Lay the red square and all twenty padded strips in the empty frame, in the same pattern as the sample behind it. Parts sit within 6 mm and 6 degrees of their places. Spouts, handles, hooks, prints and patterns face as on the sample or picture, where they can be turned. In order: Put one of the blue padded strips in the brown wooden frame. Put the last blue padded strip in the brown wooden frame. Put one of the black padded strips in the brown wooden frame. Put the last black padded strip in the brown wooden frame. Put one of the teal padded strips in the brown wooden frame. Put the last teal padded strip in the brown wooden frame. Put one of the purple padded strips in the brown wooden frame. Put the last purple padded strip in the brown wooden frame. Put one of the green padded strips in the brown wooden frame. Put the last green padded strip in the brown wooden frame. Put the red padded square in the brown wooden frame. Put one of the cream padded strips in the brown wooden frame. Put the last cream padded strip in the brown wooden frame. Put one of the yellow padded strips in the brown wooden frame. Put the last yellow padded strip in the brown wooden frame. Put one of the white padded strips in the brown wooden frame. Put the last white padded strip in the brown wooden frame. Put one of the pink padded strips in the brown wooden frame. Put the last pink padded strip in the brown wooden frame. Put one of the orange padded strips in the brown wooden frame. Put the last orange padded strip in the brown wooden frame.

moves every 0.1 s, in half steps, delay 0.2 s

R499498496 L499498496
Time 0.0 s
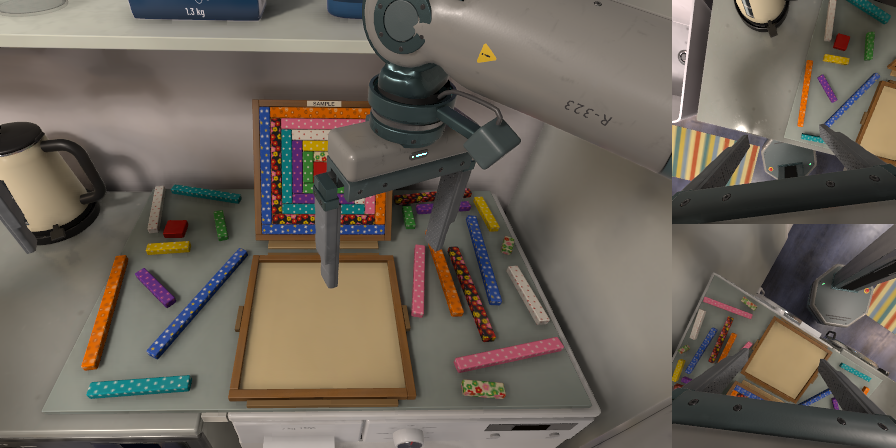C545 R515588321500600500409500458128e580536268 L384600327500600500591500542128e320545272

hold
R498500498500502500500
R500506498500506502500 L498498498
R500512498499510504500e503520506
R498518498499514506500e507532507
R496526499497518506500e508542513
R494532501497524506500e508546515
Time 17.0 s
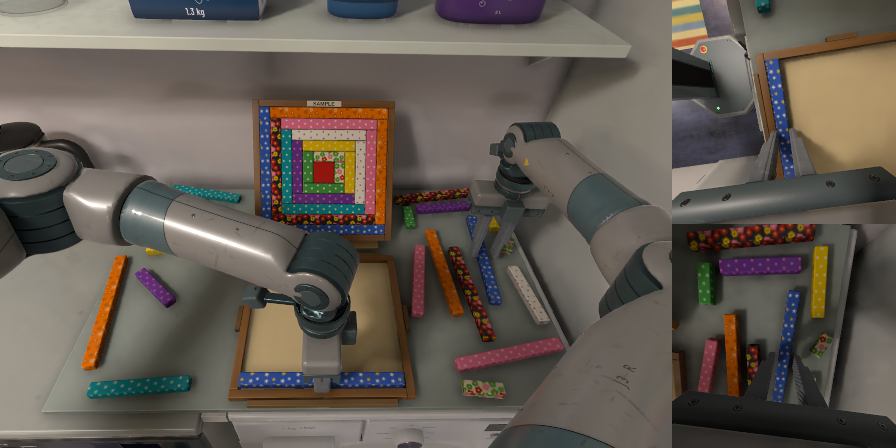C545 R581655384500600500600500496033e582577299 L498653314500600500498500600020e414576331

hold
hold
R498496498 L498496498
R498486498 L498486498
R497474496 L498474498
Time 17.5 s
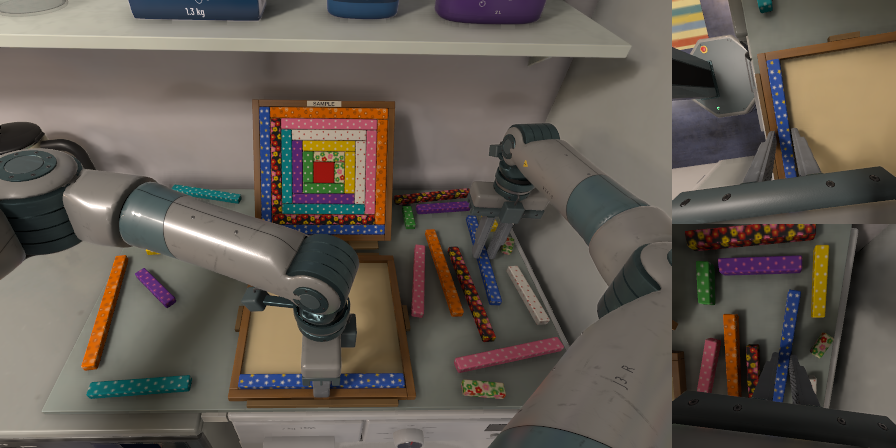C545 R581655384500600500600500496021e582578299 L497654314500600500498500600028e414576331

R491460489 L488464498502494500500
R481454477 L472462498502486500504
R453454456 L435466504504464499500e441474521
R424460432 L396474511504444499500e408476528
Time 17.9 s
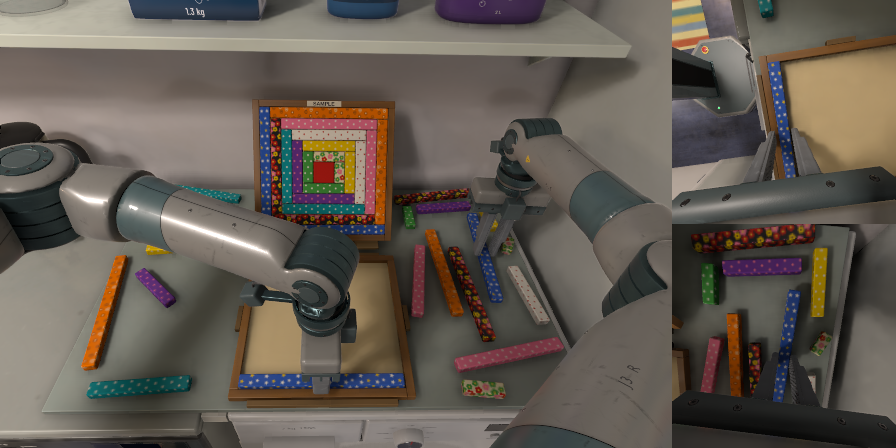C545 R580651383500600500600500496021e583576298 L496649314500600500496500600032e413574331

R392468413500498500500 L361480526506424497500
R371474407 L342484540507412495500
R355480409 L337486560507404495500
R346484415498496502500 L341490578507402493500
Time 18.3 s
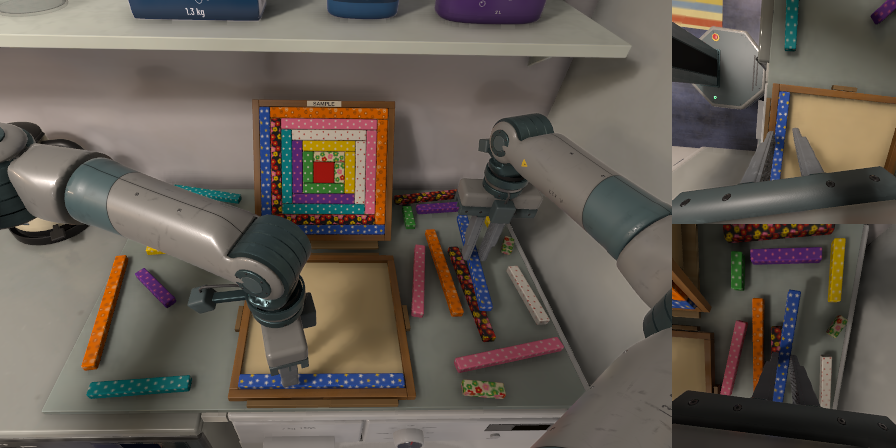C545 R566646372501600501600499496021e589574289 L478646317501600504461497592032e395570336

R338490427e492496513 L352494598505402493500
R335492436 L364494616505402493500
R330496444498498502500 L380496632505402491500
R327498451 L393496641507402491500
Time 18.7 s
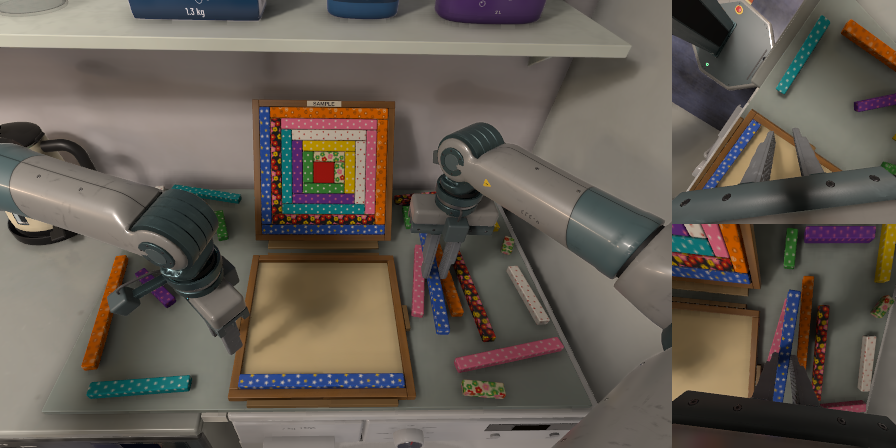C545 R542644359501600501600499498021e590574289 L454645331503600508419497558032e368569336

R326500459498496502500 L408498653507404489500
R327500467 L419498661508404487500
R326502475 L432498667506404485500
R325504479500498500500e402512602 L442500670506404485500e482514496
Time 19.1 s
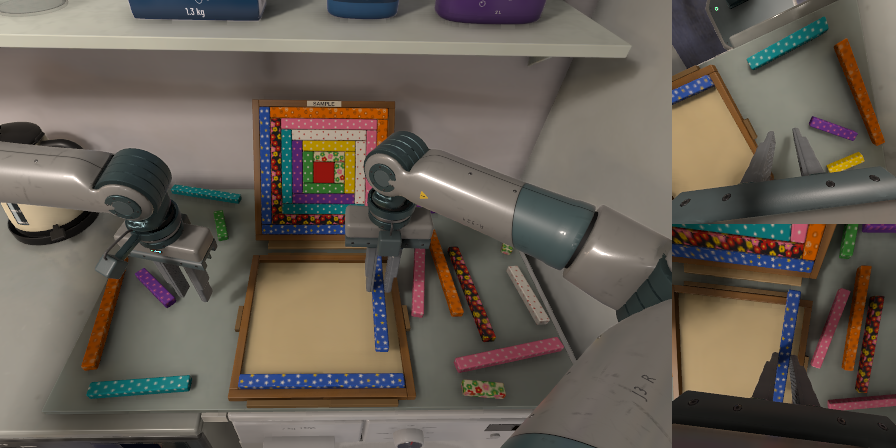C545 R515644352500600500600500499021e582576300 L438644355503599512400502508032e352571333

R325506483e390512603 L451502673506404483500e506514503
R328508488500496500500e382512600 L461502676508404483500e526514505
R342508492e384514586 L469504677509404481500e543520512
R364508492e396514571 L475504676507404479500e567522515
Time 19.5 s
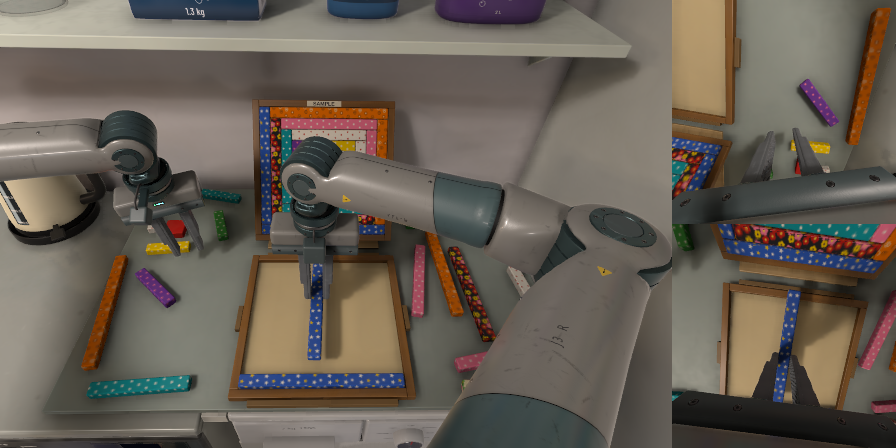C545 R487645349501600500600499500021e565577316 L429645383504599516411511456032e350573333

R404506496 L482506669507410479500e581522514
R440504496 L487506660507414481500e603520515
R470500498502500502500 L494506642506424483500e612514510
L498502623506434485500
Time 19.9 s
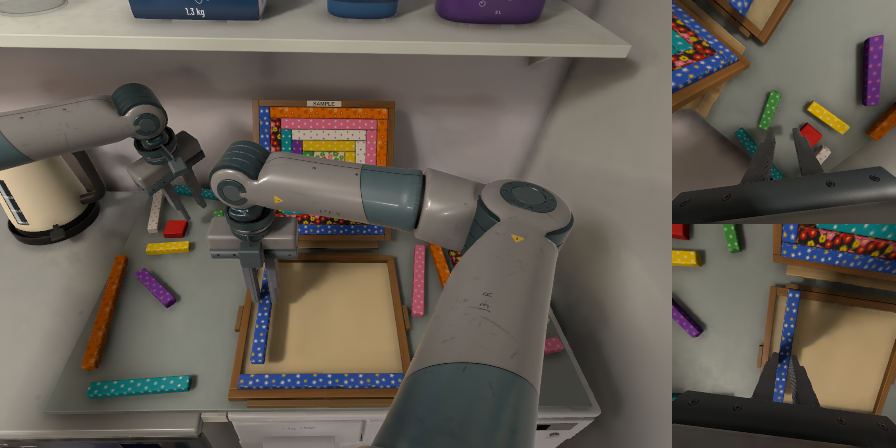C545 R470646349501600500600499501021e552579324 L425646407505598520441520422032e357575335

R496498498 L501502603506446487500
L501502573506460489500
L502502547505474493500
hold
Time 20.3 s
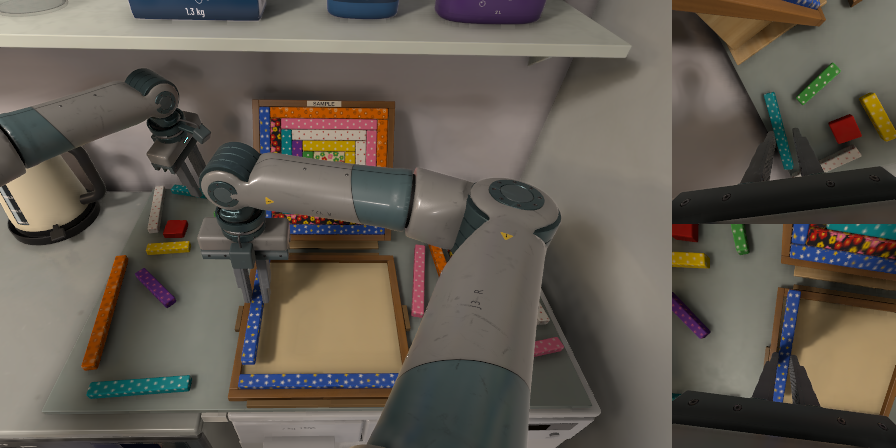C545 R468647348500600500600500502021e549579326 L424647429506597524477525406032e379577337

hold
hold
hold
hold
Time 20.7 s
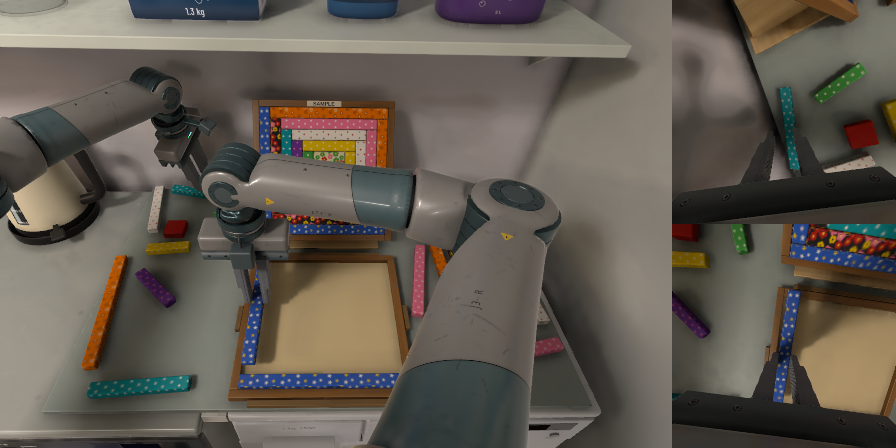C545 R468647348500600500600500502021e549579326 L424647432506596526483527405032e383577337

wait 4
L497496494
L497496492
hold
hold
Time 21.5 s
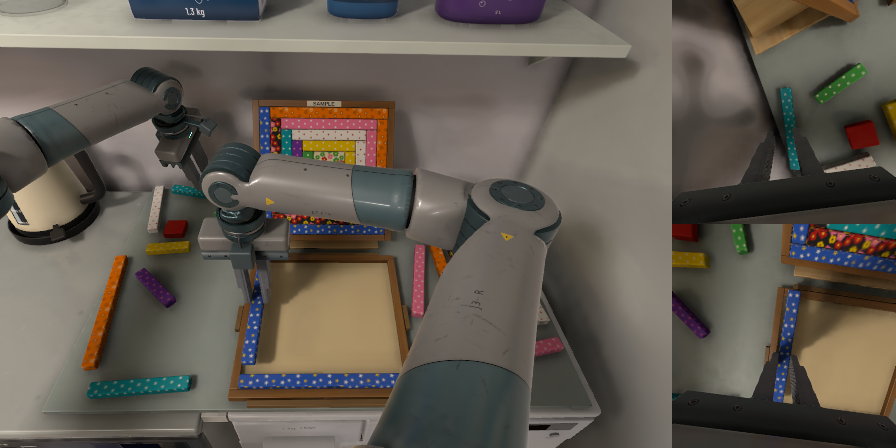C545 R468647348500600500600500502021e550579326 L424647432506596526483527405032e383577337

hold
hold
R496508499500498500500
R496516499
R496522498
